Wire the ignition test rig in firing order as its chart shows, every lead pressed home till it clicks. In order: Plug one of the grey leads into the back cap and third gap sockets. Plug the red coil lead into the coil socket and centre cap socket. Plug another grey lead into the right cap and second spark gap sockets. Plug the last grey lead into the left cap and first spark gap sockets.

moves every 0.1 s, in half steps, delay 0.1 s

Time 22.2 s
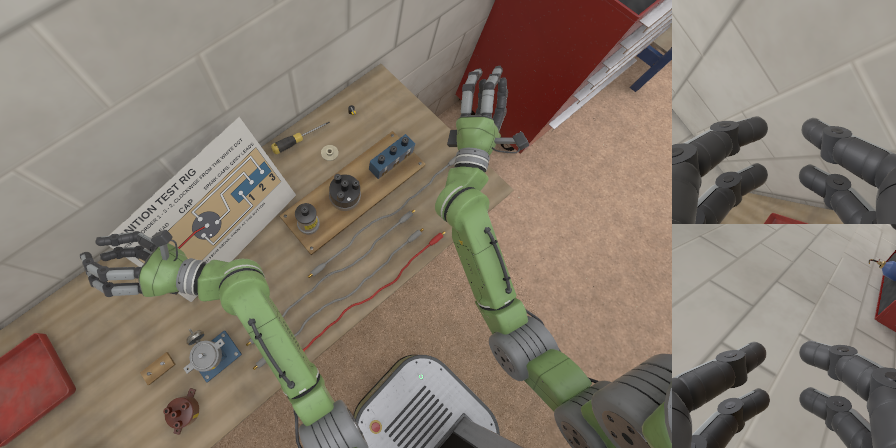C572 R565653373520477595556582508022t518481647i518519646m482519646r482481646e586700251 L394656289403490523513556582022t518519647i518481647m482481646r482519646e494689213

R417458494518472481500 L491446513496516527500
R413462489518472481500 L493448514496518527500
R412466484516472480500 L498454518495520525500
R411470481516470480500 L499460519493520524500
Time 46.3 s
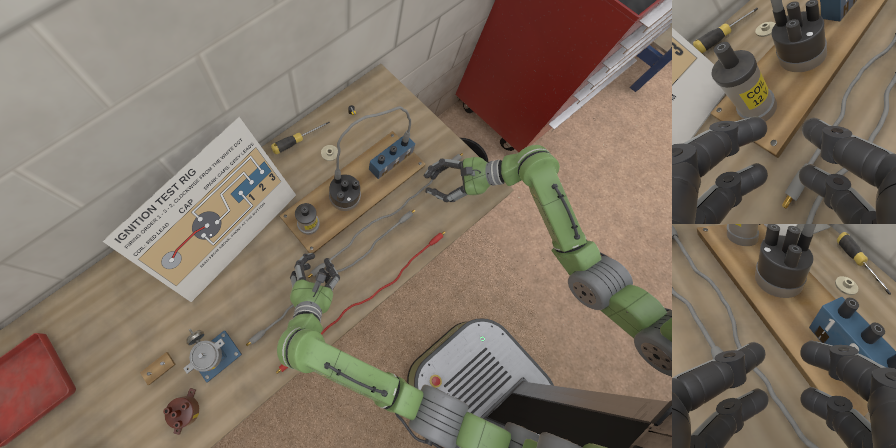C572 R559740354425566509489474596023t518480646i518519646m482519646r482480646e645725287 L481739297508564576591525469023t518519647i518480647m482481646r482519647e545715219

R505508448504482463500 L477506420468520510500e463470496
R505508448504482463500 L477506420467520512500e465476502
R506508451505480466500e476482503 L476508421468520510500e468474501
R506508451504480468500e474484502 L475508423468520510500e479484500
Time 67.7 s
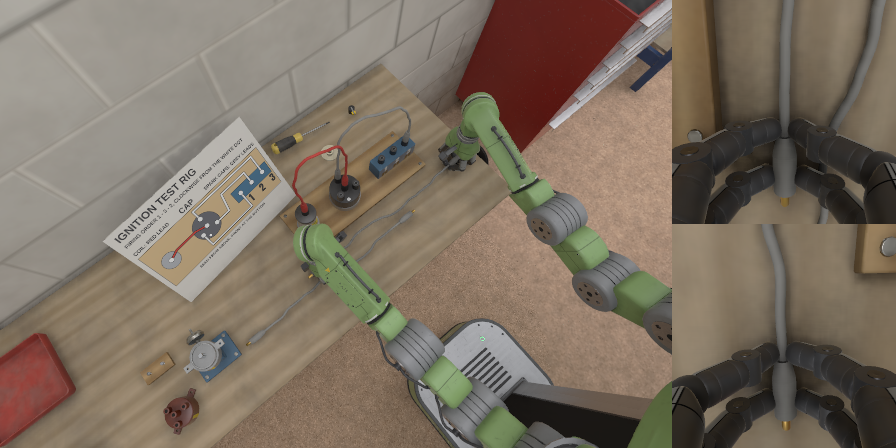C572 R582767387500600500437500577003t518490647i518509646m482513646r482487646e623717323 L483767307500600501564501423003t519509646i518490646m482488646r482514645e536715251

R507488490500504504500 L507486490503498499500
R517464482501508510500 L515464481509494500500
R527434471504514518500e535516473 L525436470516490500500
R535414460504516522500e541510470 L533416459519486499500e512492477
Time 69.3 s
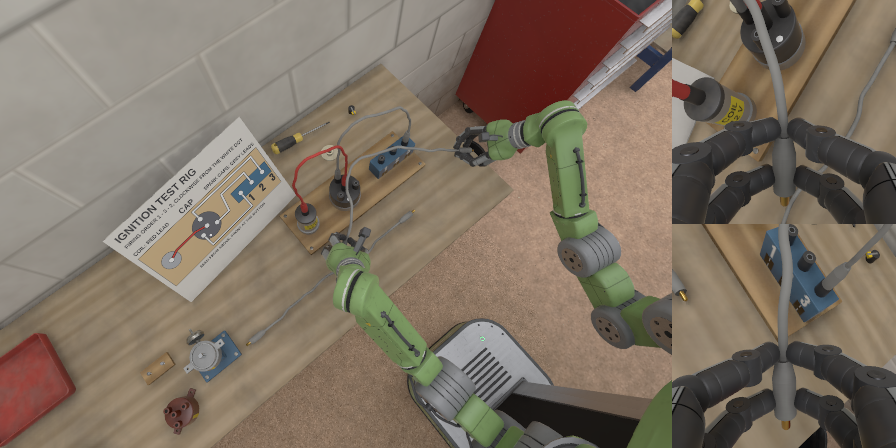C572 R576727375442578524496468595003t518490647i518509646m482513646r482487646e641723303 L500727313490579561590533472003t519509646i518490646m482488646r482514645e553722231

R467476498504522530500 L518474539529480497500
R464480499504522530500 L518478539529480497500
R463484501504520530500 L517482541530480498500
R462486502504520530500 L516482543530480498500
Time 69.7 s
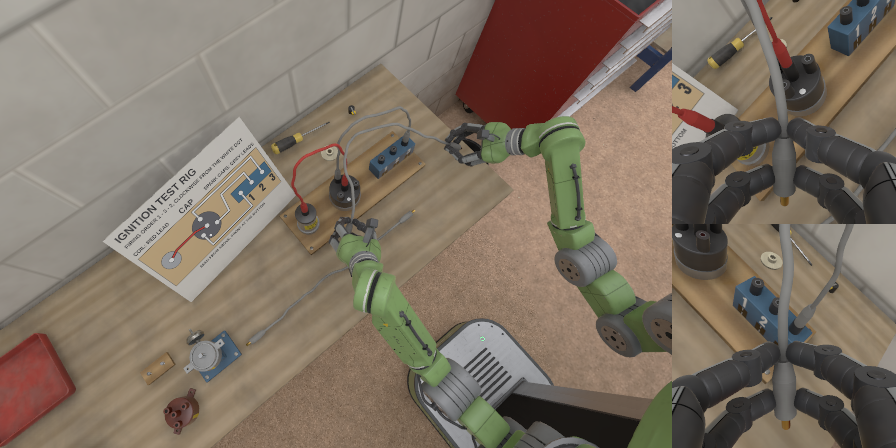C572 R568722376432563537519466592003t518490647i518509646m482513646r482487646e641730299 L503721322481565574594534494003t519509646i518490646m482488646r482514645e558728231

R460490503504522530500 L517486545530480500500
R459494505504522530500 L514490546530480500500
R457498509504522530500 L513496548530480498500
R456500510504522530500 L512498550530480498500
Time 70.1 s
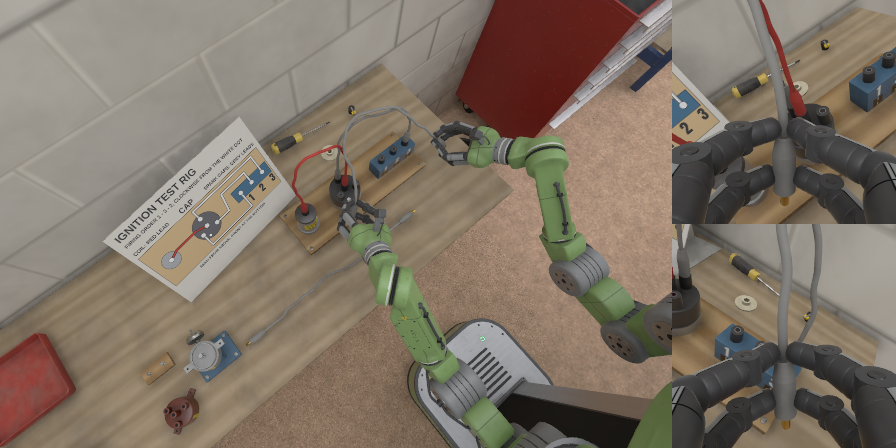C572 R559719378426546550540470587003t518491647i518509646m482513646r482487646e639736294 L506718333470548582593532516003t519509646i518490646m482488646r482514645e562735231

R454502509504522530500 L512500550530480500500
R454504509504522530500 L513502552530480500500
R454504509504522530500 L513502552532480499500
R454504509507522529500 L511502551532480499500
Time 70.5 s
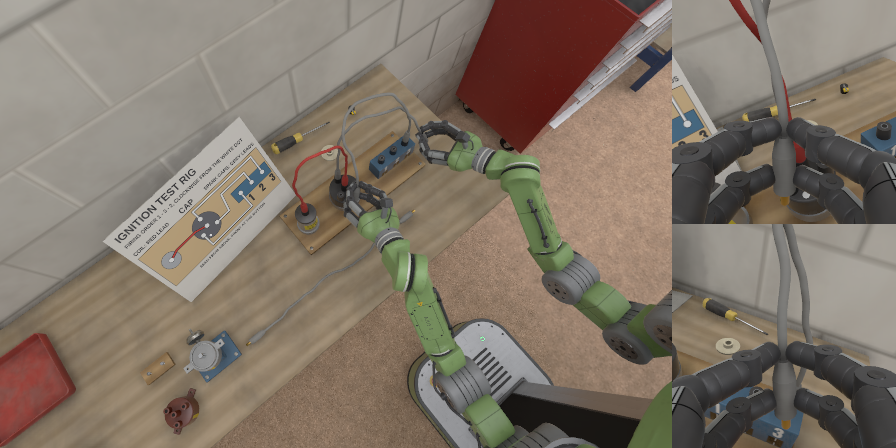C572 R549720381428529563559479578003t518491647i518509646m482513646r482488646e636742291 L508718345458530585590525536003t519509646i518490646m482488646r482514645e567740234

R456508510507522529500 L509506550530480500500
R458516511504522530500 L509514550530478500500
R465534511504522530500 L507532542530480498500
R474554511504522530500 L502554530528480499500
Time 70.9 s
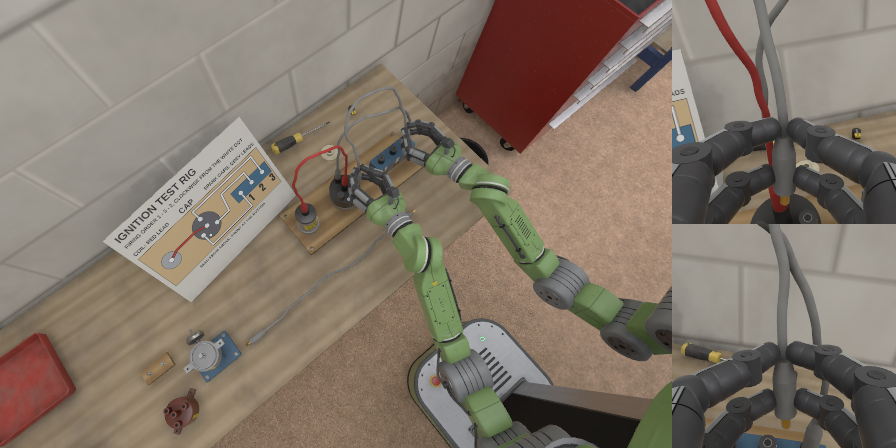C572 R539722384434511575574491566003t518491647i518509646m482513646r482488646e632746289 L510720356445512583583513554003t519509646i518490646m482488646r482513645e570745239

R483558507503518524500 L499560520523484499500
R489550503504514518500 L499548511518490501500
R496530503503508511500 L498528504511494501500
hold
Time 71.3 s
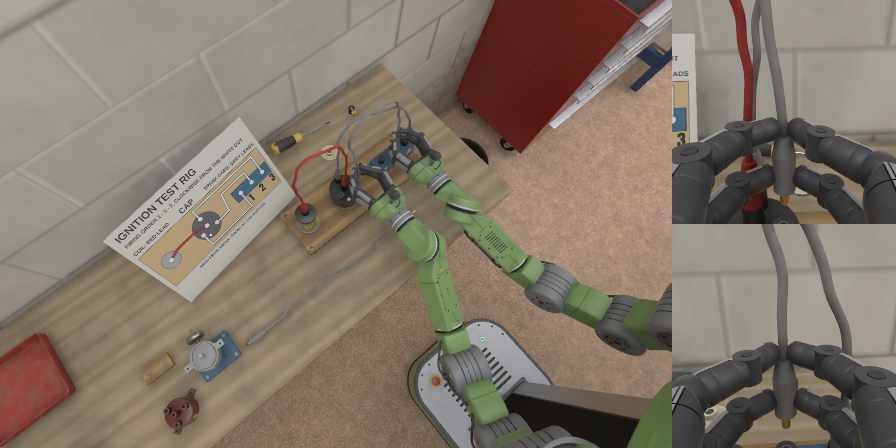C572 R536733387443500582582502557003t518491647i518509646m482513646r482488646e630752288 L509731360437500578578504563003t519509646i518490646m482488646r482513645e571751240

L501500498
hold
R501500498
hold
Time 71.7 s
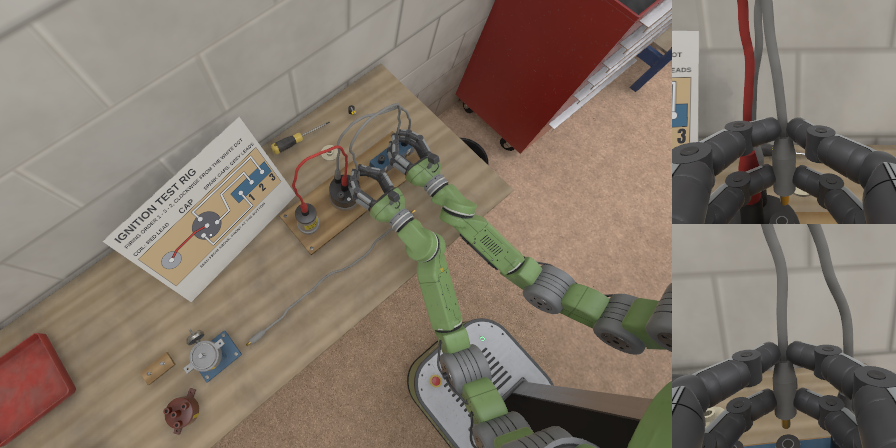C572 R536733387443499582582502557003t518491647i518509646m482513646r482488646e630752288 L509731360436499577577503564003t519509646i518490646m482488646r482513645e572751240

L499500497
L500500496
L500500496
hold
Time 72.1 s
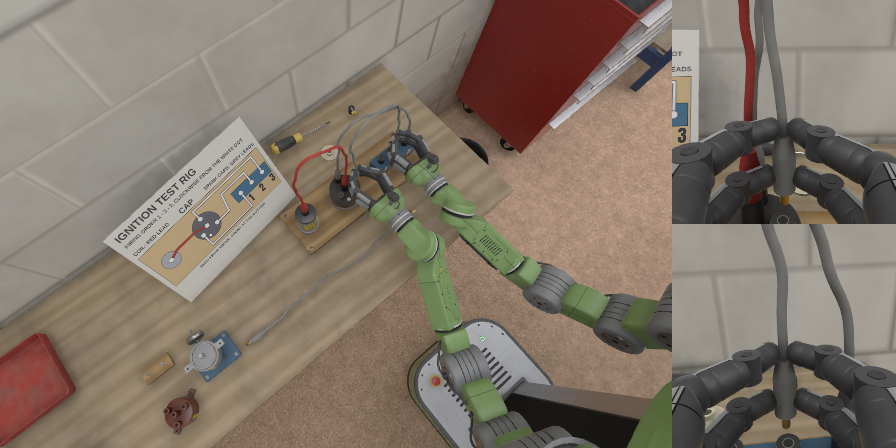C572 R536734387443499582582502557003t518491647i518509646m482513646r482488646e630752288 L509732360436500577577503564003t519509646i518490646m482488646r482513645e571751240

hold
R504506497 L501506498499500502500
R505514496 L502514496
R505516496503500499500 L502514496
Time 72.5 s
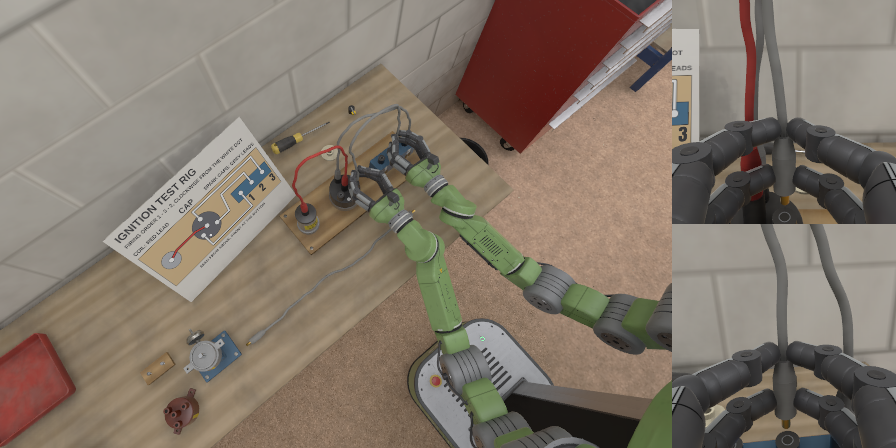C572 R536735386443499582582502557003t518491647i518509646m482513646r482488646e630753287 L509733359436500577577504564003t519509646i518490646m482488646r482513645e572752239

R502512496 L502510496
R501510498 L502510496
R501510498 L501512498
R500516500 L501518498
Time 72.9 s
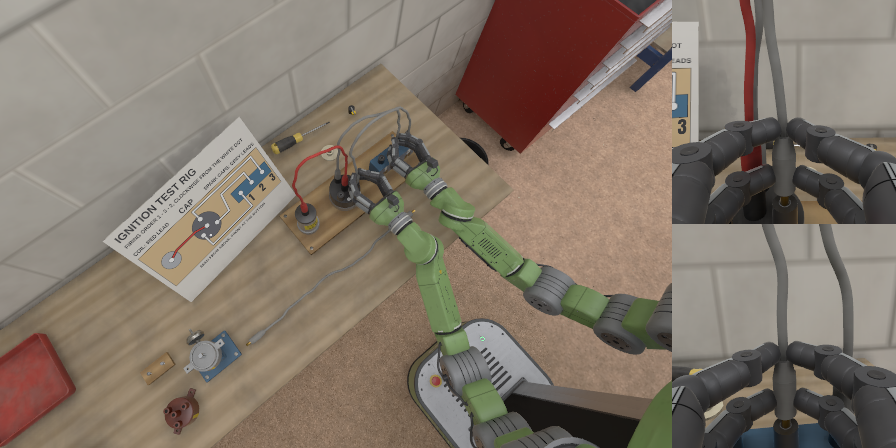C572 R536738386443498582582501557003t518491647i518509646m482513646r482488646e631754287 L509736359436499577577504564003t519509646i518490646m482488646r482513645e572753239

R500524500 L500524500
R499532502 L499530502498500499500
R498534504 L498532504
R498538504 L498536504r500462475
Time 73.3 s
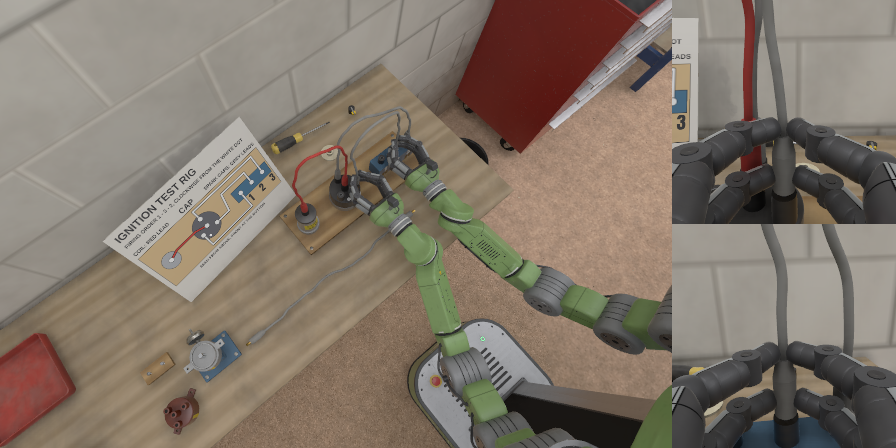C572 R536740386443496582582502557003t518491647i518509646m482513646r482488646e631756287 L509738359436498577577504564003t519509646i518490646m482488646r482513645e572754239

R495538504 L497540505
R496536503
R498534504
R498526504 L498524504
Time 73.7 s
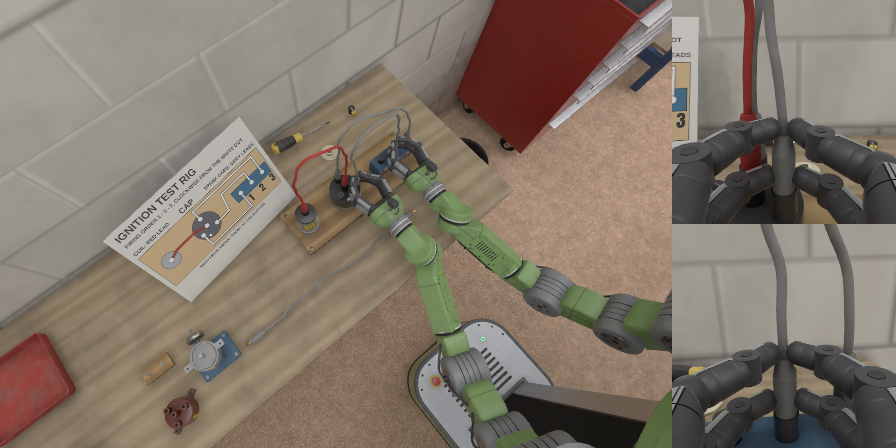C572 R536741386443496582582502557003t518491647i518509646m482513646r482488646e631756287 L509739359436497577577504564003t519509646i518490646m482488646r482513645e572754239

R499516502 L499514502
R499504502 L499502502
R500494500 L500494500
R501492498 L501492498
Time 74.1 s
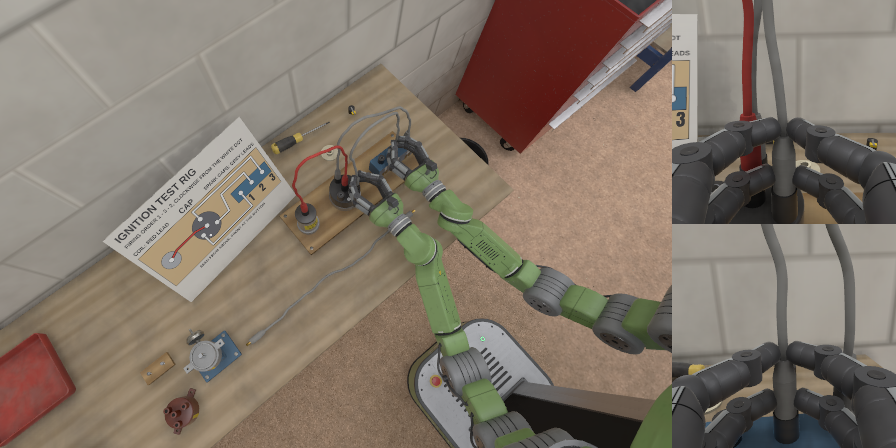C572 R536741386443498582582501557003t518491647i518509646m482513646r482488646e631756287 L509739359436500577577504564003t519509646i518490646m482488646r482513645e572754239

L501492498
hold
hold
R501494498t500528483i500462474m500462476r500537476 Lt500474483i500536475m500537476r500465478
R503496499t500514492i500479488m500478489r500522489 L501494498t500487492i500520488m500521489r500479490
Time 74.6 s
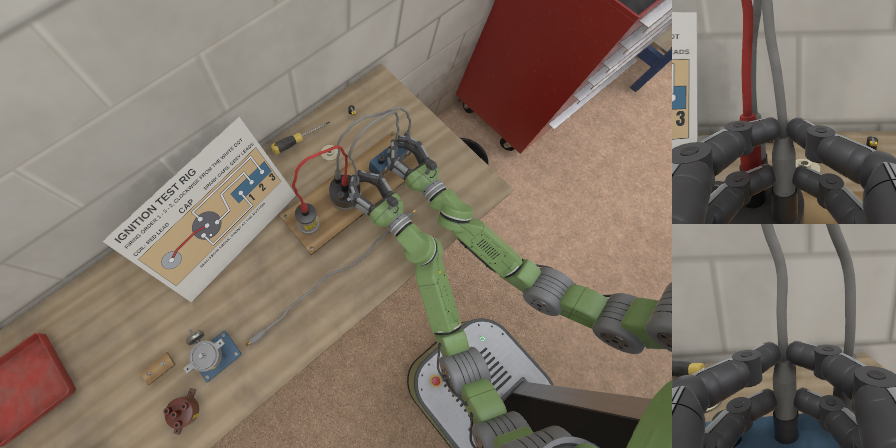C572 R536740386443499582582501557003t518491647i518509646m482513646r482488646e631755287 L509739359436500577577504564003t519509646i518490646m482488646r482513645e572754239

Rt500497499i500501498m500498499r500501499 L501496498t500504499i500499498m500501498r500498499
R504496497t500490500i500510500m500506501r500493501 L502496496t500510501i500491501m500493501r500506502
R509490487t500489500i500511500m500507500r500493500 L511488488t500512501i500490501m500492501r500506501
R519480474500500500500i500510501m500506500r500493500 L519480474499500502500i500490501m500493501r500506501
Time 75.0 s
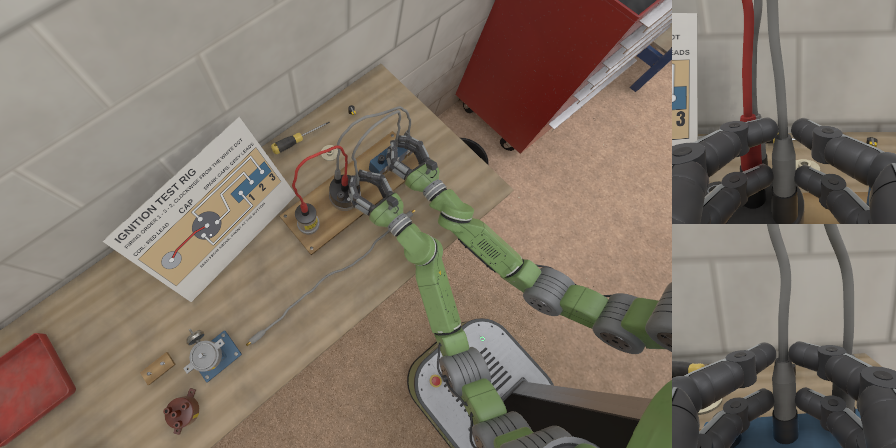C572 R537739385443498582582502557017t518483646i518516646m482517647r482483646e632756286 L509737358437500577577504563017t519517646i518484646m482483646r482517646e572754238

R527476462499494490500t500498500i500504500m500503500r500497500 L524474456493504501500t500503500i500496500m500497500r500503500
R530470457498488483500r500500501 L519468444486510501500t500499500r500501500
R523478462497482476500i500499500m500499500r500501500 L493480437478514502500i500501500m500501500r500499500
R511492467497478471500 L466496436472518501500e488490459
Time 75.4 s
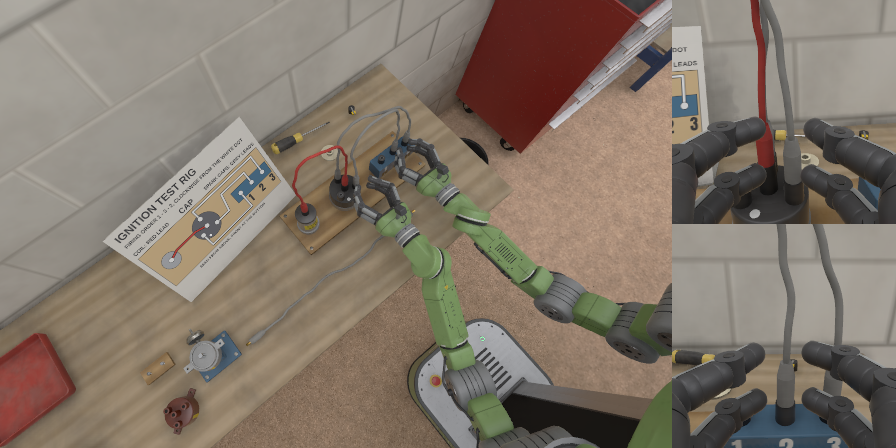C572 R542734377437506578577493563023t518480646i518520646m482520646r482480647e638753281 L512732347441507581581511558024t519520646i518480646m482480646r482520647e574753228

R502504471496478469500e511490501 L452506438470520502500e483488468
R501508473496478469500e504494505 L449508439470522502500e489492483
R502508471496476469500 L450510437470522502500
R503504470496476470500 L452504438470522502500
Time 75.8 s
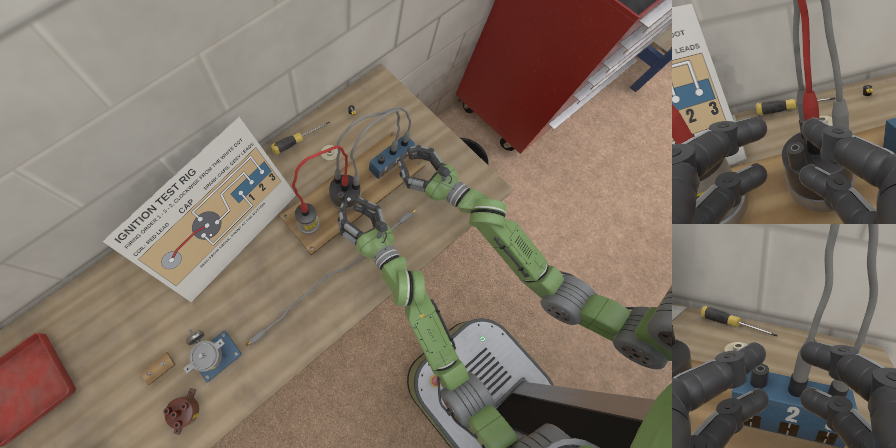C572 R542736371429524566562479575023t518481646i518519646m482519646r482481646e640750281 L501735334454525585588524540023t519519646i518480646m482480646r482519647e570751222

R503504470496476470500 L452504438470522502500
R502506471496476470500 L452504438470522502500
R501508473496478469500 L452506438470522502500
R503508474496478469500 L451508440470522502500
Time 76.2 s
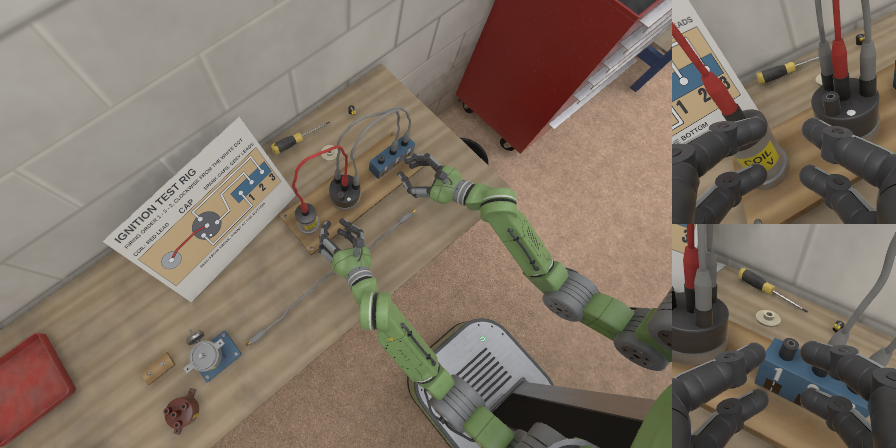C572 R542738364426542552542469585023t518481646i518519646m482519646r482481646e639746284 L491737321468543584593533519023t519519646i518481646m482481646r482519647e561746222

R503506474495478470500 L451506440470520502500
R503506474495478470500 L453504440468520501500
R502506476496476469500 L454506441468520501500
R502504476496476469500 L454504441470522502500
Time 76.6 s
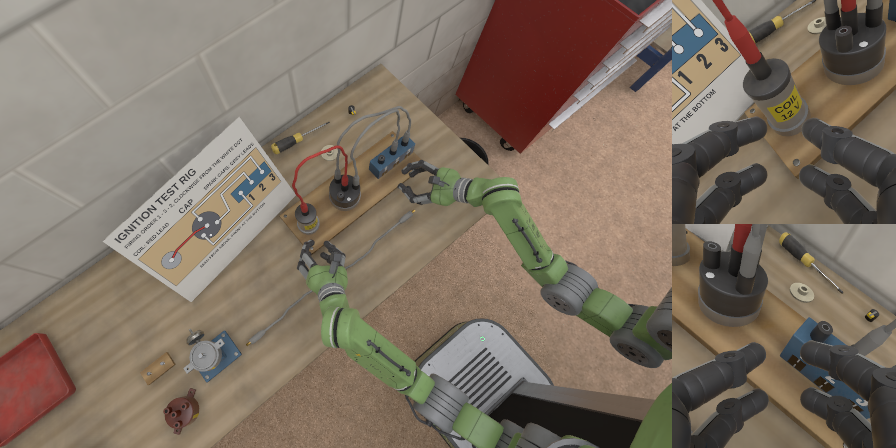C572 R543741358430560539519464591023t518481646i518519646m482519646r482481646e635740287 L480739308479561576593536496023t519519646i518481646m482481646r482519647e550737223

R502504476496478470500 L454506441470522502500
R500504475496478470500 L454506441469520504500
R499506477496478469500 L456506442467520503500
R501506478496478469500 L457504445468520501500
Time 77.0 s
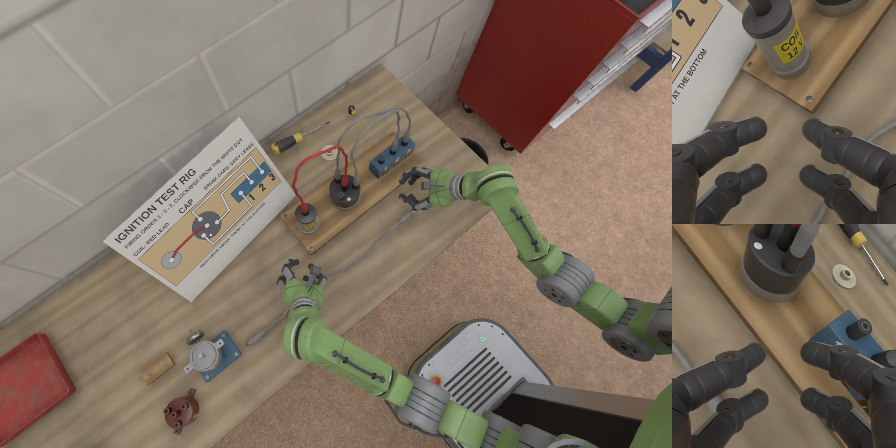C572 R542743353440576526496465593023t518481646i518519646m482519646r482481646e630733291 L470741295490577563590534473023t519519646i518481646m482481646r482519647e538727224

R501504478494478469500 L455504444470520502500
R501504478494478469500 L457506445469520504500
R501506478496476469500 L457506445469520504500
R501506478496476469500 L458504448469520504500
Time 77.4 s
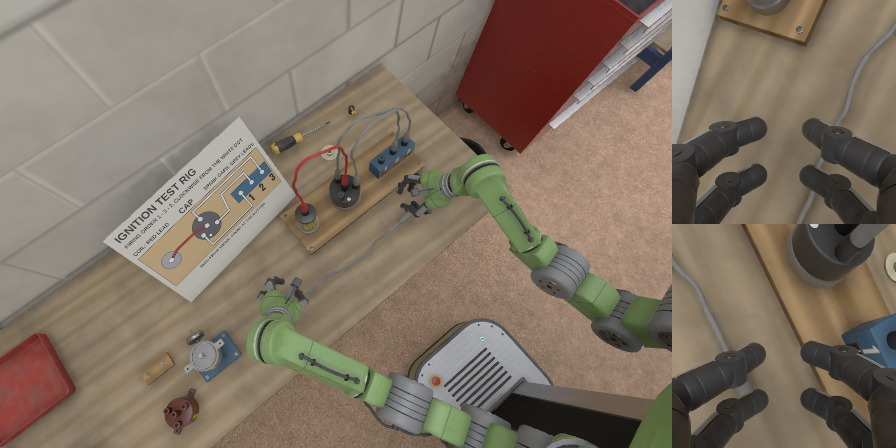C572 R542745347456589514472472592023t518481646i518519646m482519646r482481646e623724295 L460743282497589545583527452023t519519646i518481646m482481646r482519647e528716226

R501506478496478470500 L459504446469520504500
R501508478497478471500 L459506446469520504500
R501514480497478471500 L460506447470520504500
R501520485496478469500 L461510450470520504500
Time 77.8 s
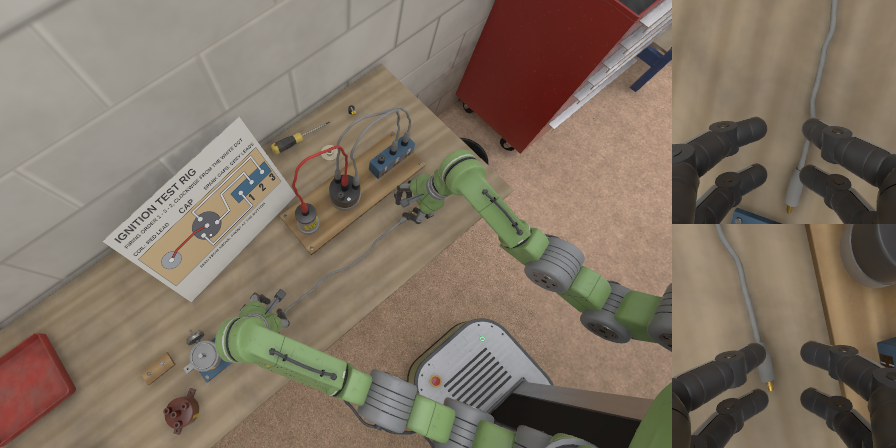C572 R542747343475597506452483586023t518481646i518519646m482519646r482481646e616716296 L450745270500597524574516435023t519519646i518481646m482481646r482519647e519707228

R500528491496478469500 L466524457469520504500
R499534497497478471500 L474538468470520504500
R500532500496484478500 L488544484478516504500
R503522499498488483500 L499540497485510503500
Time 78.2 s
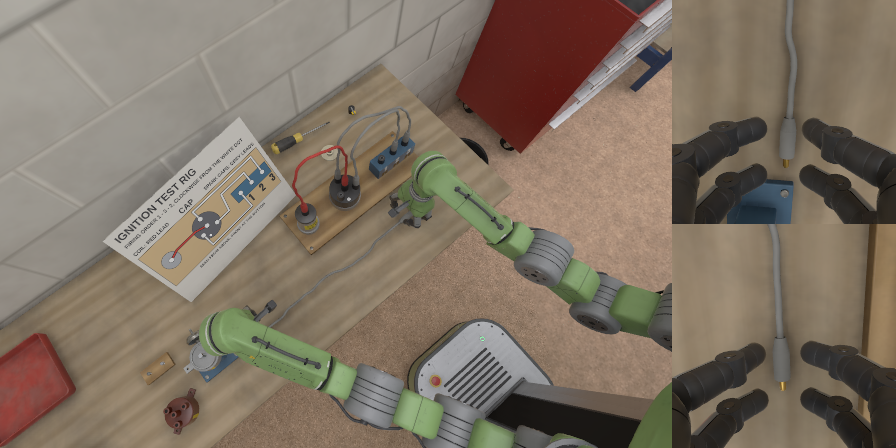C572 R542754342496600500437497578023t518481646i518519646m482519646r482481646e608710299 L444753262501600504563502423023t519519646i518481646m482481646r482519647e514705231

R504510497 L506522501492504502500
L504506500
hold
R503498499
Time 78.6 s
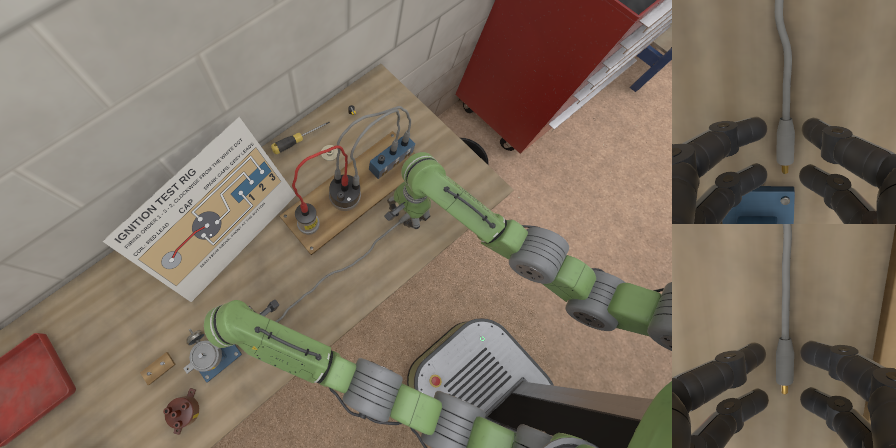C572 R543756341500600500435500576023t518481646i518519646m482519646r482481646e606709299 L444756263500600500562500421023t519519646i518481646m482481646r482519647e514707232

L504498500
hold
hold
R504500500
hold
